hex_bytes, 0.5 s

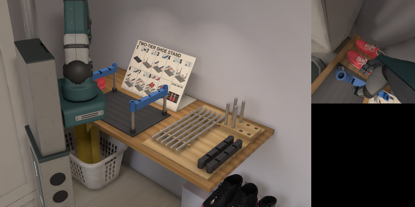R -335 707 1685, 36 88 -30, -52 45 72, 44, tips 15 17 124, 24 76 125, 7 76 126. Base. Camera 929, 1 48 88, 100 -2 0

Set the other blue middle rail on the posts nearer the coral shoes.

A2D6CA857437766A008AA800800800800800800800800800800800800
